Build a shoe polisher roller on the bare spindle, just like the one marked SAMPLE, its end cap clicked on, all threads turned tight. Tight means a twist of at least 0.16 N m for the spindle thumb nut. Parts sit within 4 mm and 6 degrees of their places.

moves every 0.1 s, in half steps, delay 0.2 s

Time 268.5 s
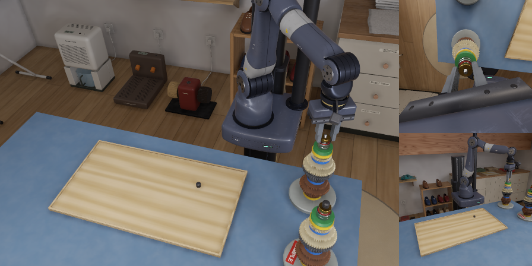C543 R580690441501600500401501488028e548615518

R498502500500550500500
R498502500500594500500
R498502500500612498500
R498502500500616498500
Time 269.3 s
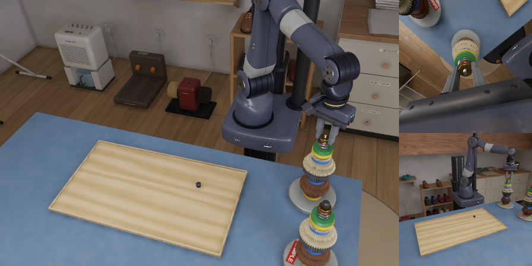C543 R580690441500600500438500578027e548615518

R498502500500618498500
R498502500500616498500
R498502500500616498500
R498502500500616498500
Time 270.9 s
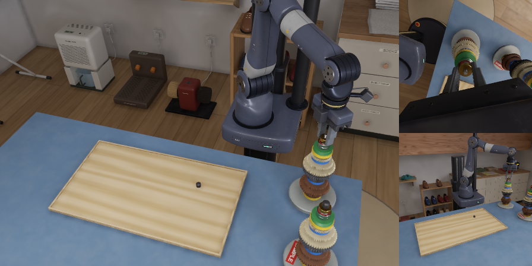C543 R580690441500600501526501403027e549615517

R498502500498616500500
R498502500500608500500
R498502500500568498500
R498502500498524500500
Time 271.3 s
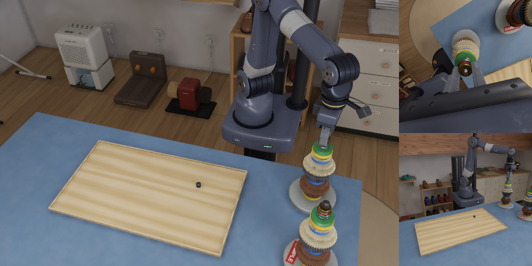C543 R580690441500600501442501418027e548615517

hold
hold
R498502500500500500510
hold
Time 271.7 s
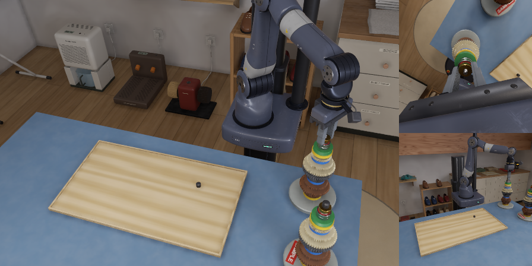C543 R580690441500600500420500439027e548615517

hold
hold
R498500502500492500500
R498500502500450500500
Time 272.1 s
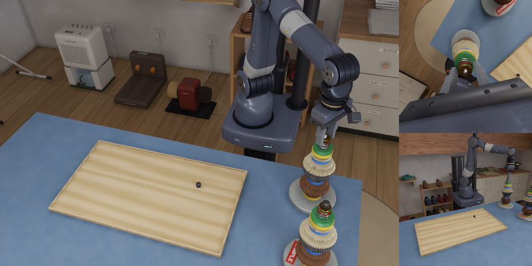C543 R580690441500600501420500439037e548615517

R498502502498406500500
R498502502498388500500
R498502502500384500500
R498502500500384502500
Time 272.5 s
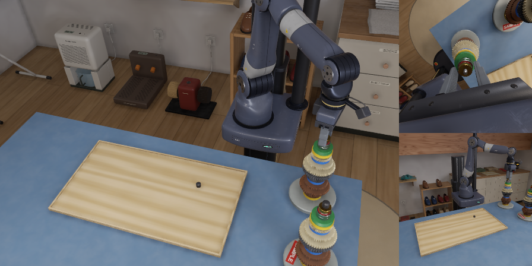C543 R580690441500600500457500410037e548615518

R498502500500384502500
R498502502500384500500
R498502502500382500500
R498500500500382500500
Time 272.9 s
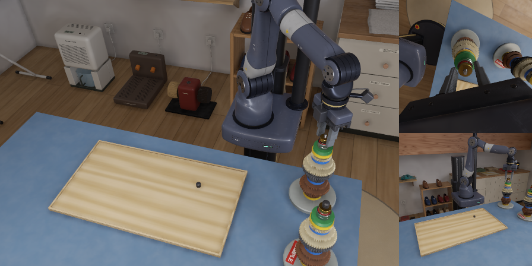C543 R580690441500600500542501409037e549615517

R498500500500384500500
R498502500500384502500
R498502502500384502500
R498502502500384500500
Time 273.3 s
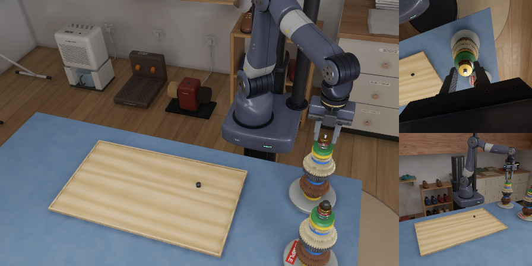C543 R580690441500600500597500476037e548615517

R498502500500384500500
R498502500498384500500
R498502502498384500500
R498500502500384502500
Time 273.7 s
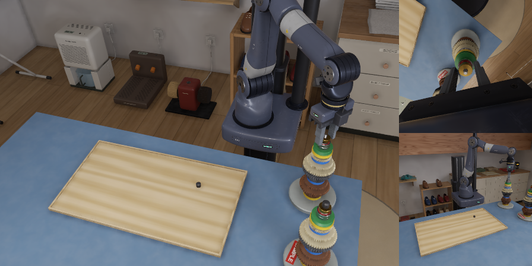C543 R580690441500600500580500560037e549615517

R498502500500384502500
R498502500500384500500
R498502502500382500500
R498502502500384500500
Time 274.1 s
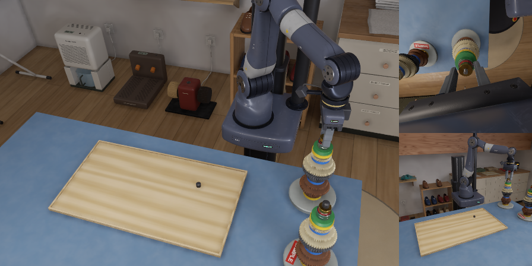C543 R580690441500600500504500600037e549615518

R498502502498386500500
R498500500498384500500
R498500502500382502500
R498502502500384502500
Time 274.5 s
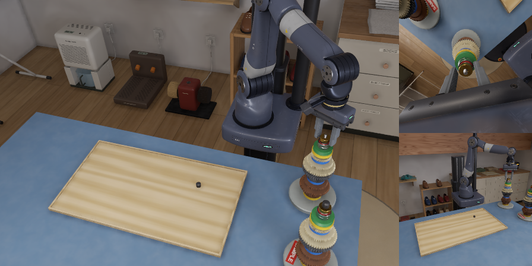C543 R580690441501600500425501566037e548615518

R498502500498394500493
R498502500500434500500
R498502502500476500493
hold
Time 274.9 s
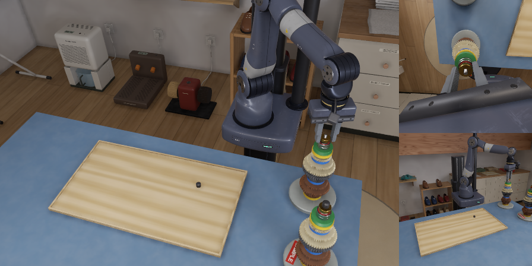C543 R580690441500600500400500492030e548615518

R498502502500500500493
hold
R498502502500510498493
R498502500500550498500
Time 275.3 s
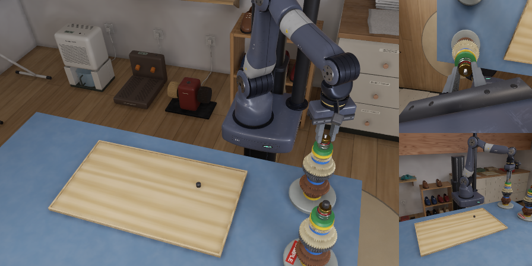C543 R580690441500600500401500487028e548615518

R498502500500592500500
R498502500500612498500
R498502500500616498500
R498502500500618498500
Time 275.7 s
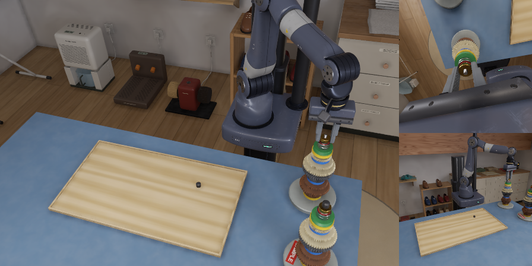C543 R580690441500600500406500533028e548615518

R498502500500616498500
R498502500500618498500
R498502500500616498500
R500502500500616498500
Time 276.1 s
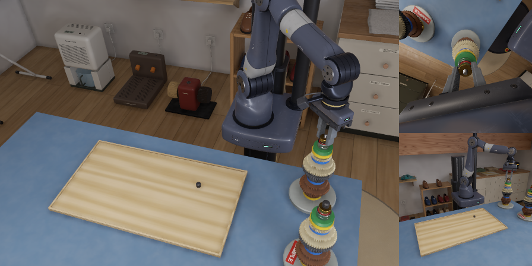C543 R580690441500600500467500594028e548615518

R500502500500616498500
R498502500500616498500
R498502500500616498500
R498502500500616498500
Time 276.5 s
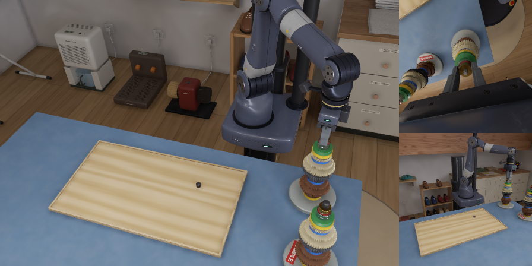C543 R580690441499600500552500585028e549615517

R498502500500618498500
R498502500500616498500
R498502500500616498500
R498502500500618498500
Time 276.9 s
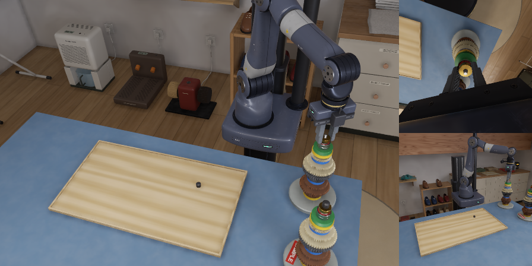C543 R580690441499600500599501514028e549615517

R498502500500618498500
R498502500500616498500
R498502500500616498500
R498502500498616498500
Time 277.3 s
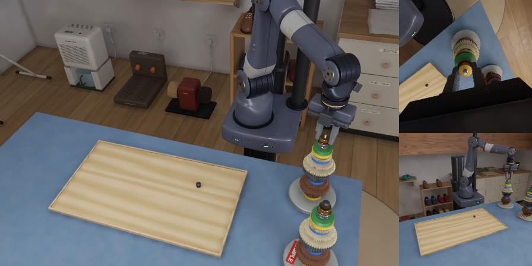C543 R580690441499600501573501432028e549615517

R498502500498618500500
R498502500500618498500
R498502500500618498500
R498502500500616500500
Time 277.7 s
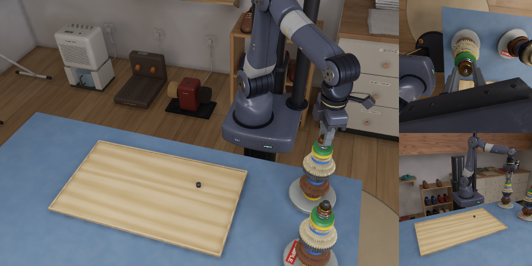C543 R580690441500600501494501400028e549615517

R498502500500608500500
R498502500500566500500
R498502500500522500500
hold
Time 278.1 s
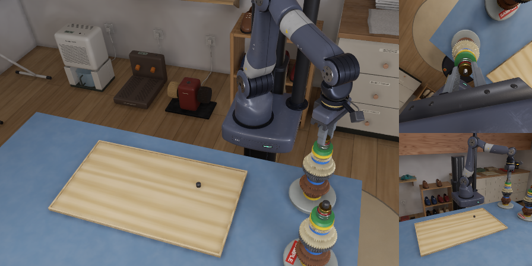C543 R580690441500600500423500436028e548615517

hold
R498502500500500500510
hold
R498502502
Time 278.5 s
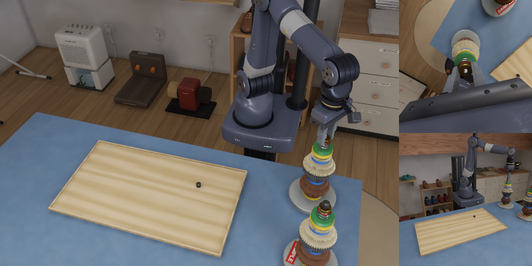C543 R580690441500600500421500439029e548615517

hold
R498500502500492500500
R498502502500450500500
R498502500500406500500
R498502500500388500500
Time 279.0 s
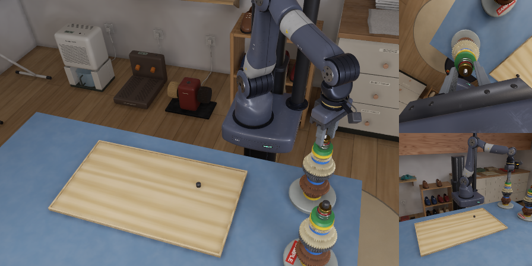C543 R580690441500600500422500437038e548615517

R498502502500384500500
R498502502498382500500
R498500500498382500500
R498500500500384500500
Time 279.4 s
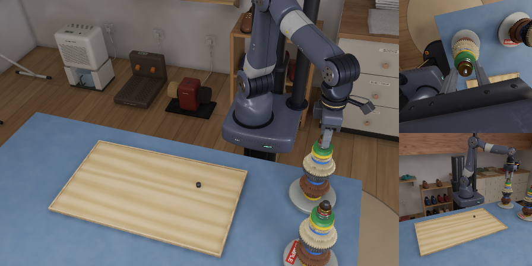C543 R580690441500600501489501401038e549615517

R498502502500382502500
R498502502500382502500
R498502502500382500500
R498502500500382500500
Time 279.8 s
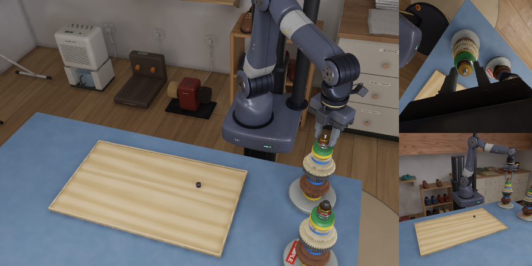C543 R580690441500600500571500429038e549615517

R498502500500382500500
R498502500500384502500
R498502502500382502500
R498500502500384500500
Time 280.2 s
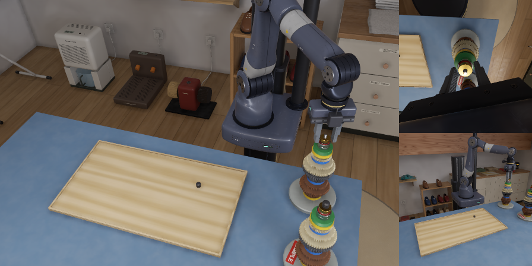C543 R580690441500600500599500511038e549615517

R498500500500382500500
R498502500498382500500
R498502502498392500493
R498502502500434500500
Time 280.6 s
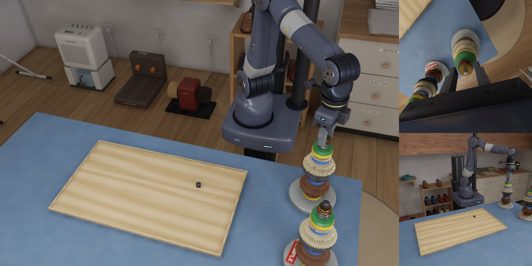C543 R580690441500600500554500584038e549615517

R498502500500476500493
hold
R498502500500500500493
R498502500500502500500
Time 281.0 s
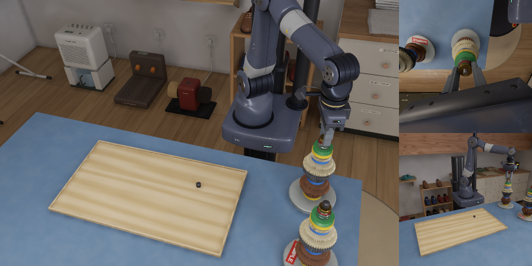C543 R580690441500600500504500600029e548615518

R498502500500510500493
R498502500500548500500
R498502500500588500500
R498502500500608500500
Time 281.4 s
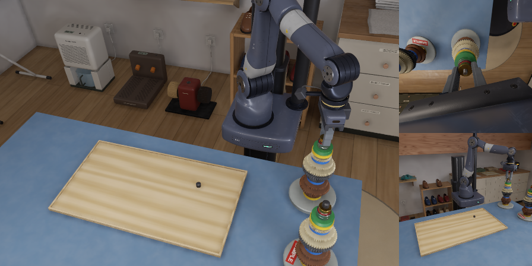C543 R580690441500600500511500599028e548615518

R498502500500610498500
R498502500500612498500
R498502500500612498500
R498502502500612498500
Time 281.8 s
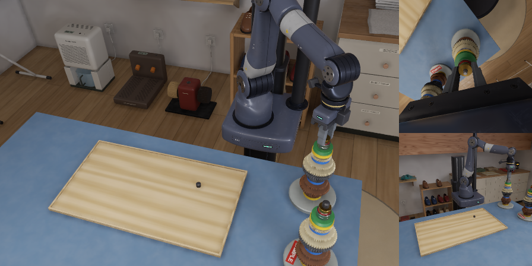C543 R580690441500600500580500561028e549615518

R498502502500610498500
R498502502502610498500
R498502502502610498500
R498502502500612498500
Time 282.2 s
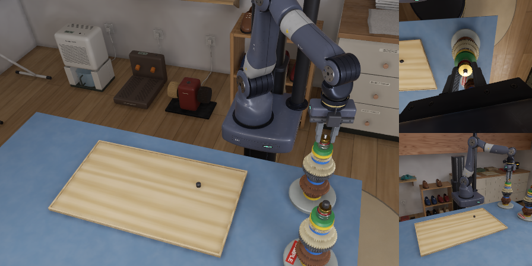C543 R580690441499600500598501480028e549615518

R498502502500612498500
R498502500500612498500
R498502500500604500500
R498502500500566500500
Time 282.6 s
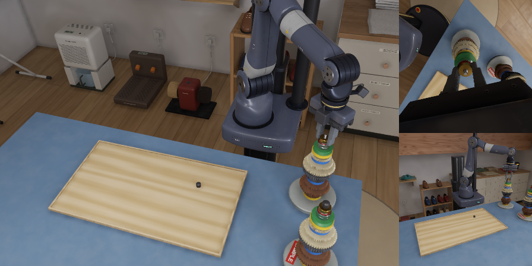C543 R580690441500600501550501414028e549615517

R500502500500524500500
hold
hold
R498502500500524498500
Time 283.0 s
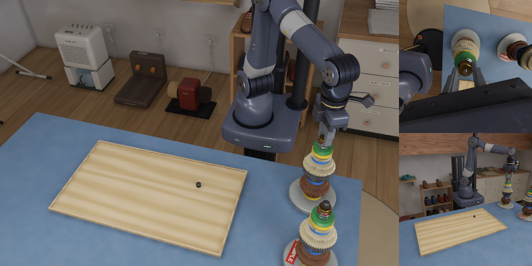C543 R580690441500600501513501401028e549615517

R498502500500546498500
R498502500498534500500
hold
R500502500500504500500
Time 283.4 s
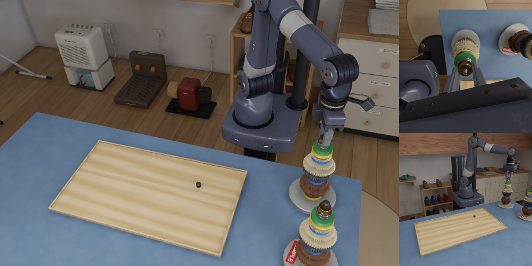C543 R580690441500600501493501400028e548615517

hold
R500502500500506500500
R500502500500526500500
R500502500500546498500
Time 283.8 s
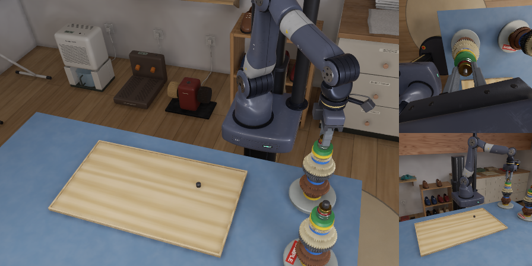C543 R580690441500600501491501400028e549615517

R498502500500534498500
R496502501500512500500
hold
hold
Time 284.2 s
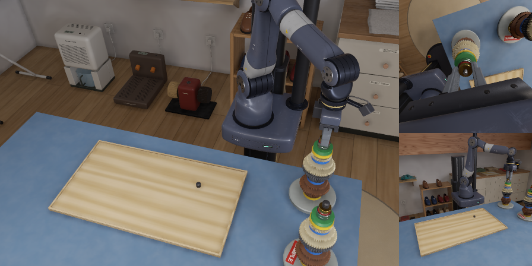C543 R580690441501600501469501405028e549615517

R498500500500502500512
hold
R498502502
hold
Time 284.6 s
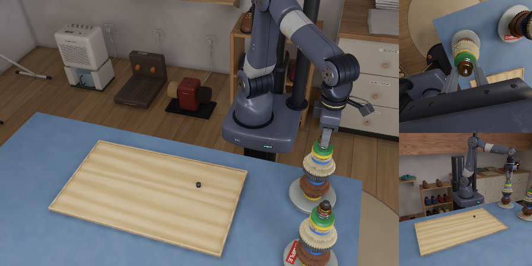C543 R580690441500600501468501405038e549615517

R498482502498500500500
R496446501
R474448505498500500510
R435490512
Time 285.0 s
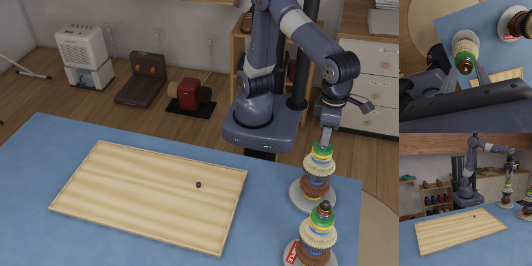C543 R580687441500600500468500405040e548615518

R409532514
R399556514
R401566514
R401570516
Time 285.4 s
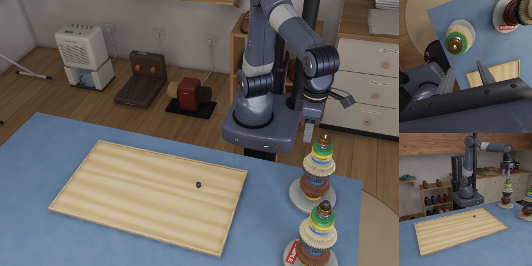C543 R566687443500600500468500405050e545613523

R399572516
R399570514
R399570514500502502500
R399570514
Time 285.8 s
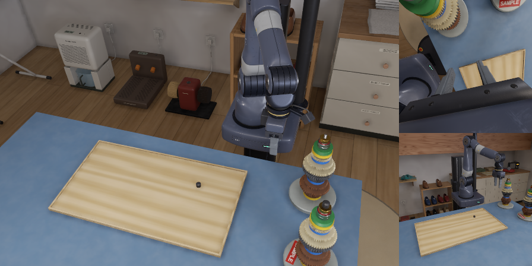C543 R544702446501600500468500405050e541613525

R399570514
R399570514
R399570514
R399570514
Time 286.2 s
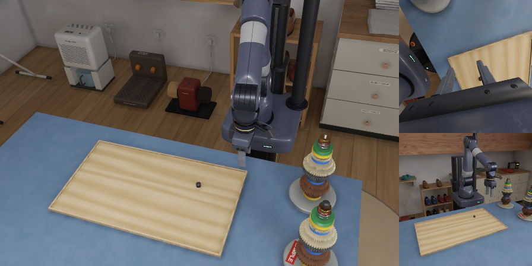C543 R522716449501600500467500406050e538614520

R399570514498502502500
R401570514
R411564512500500502500
R429550511
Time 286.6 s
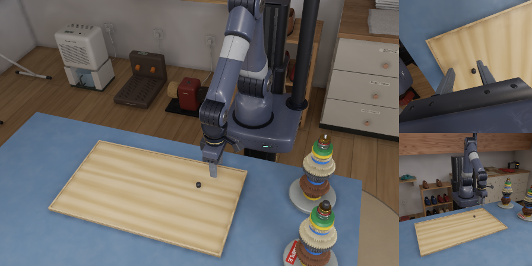C543 R500731452501600499466500406050e529617511

R454532506
R480514502
hold
hold
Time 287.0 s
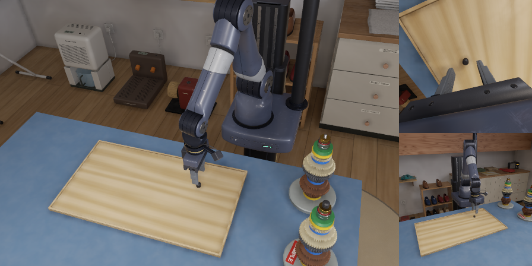C543 R487741454501600500466500406050e519621503

R500502502
hold
hold
R500502502
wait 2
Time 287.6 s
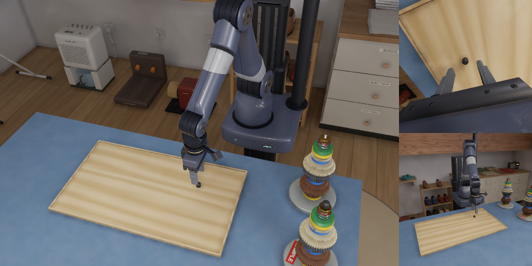C543 R487741454500600500466500406050e519621503

hold
R500526502500500500476
R498550502
R498554502
R498546502
R500534502
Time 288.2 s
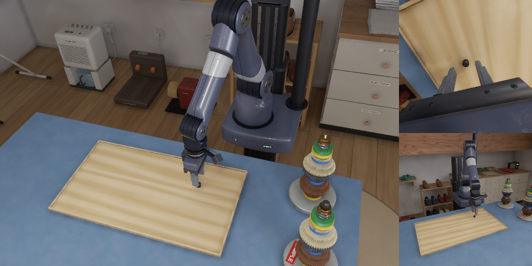C543 R487746455500600500466500406040e517623500

R500522502
R500510500
hold
hold
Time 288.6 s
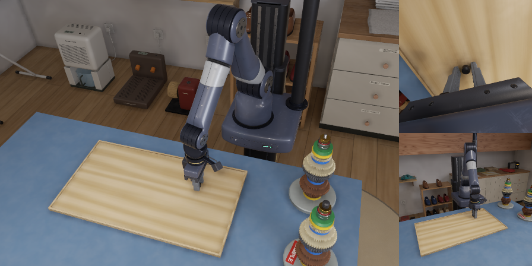C543 R487753455500600500466500406026e514626496

R500508502500500500474
hold
hold
hold
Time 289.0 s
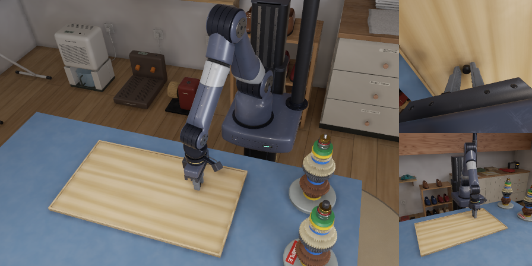C543 R487753455500600501466501406018e514626496

R500488498
R502452498
R518420497
R544406496
